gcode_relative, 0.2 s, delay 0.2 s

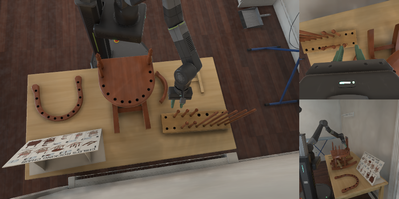R 407 -554 256, 5 -36 -93, -99 -14 0, 36. Base. Camera 231 -891 1303, 3 32 -95, 99 12 7

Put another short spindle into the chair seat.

G91 G1 X3.3 Y-0.4 Z-11.1 A-0.2 B0.1 C0.3 S35.8
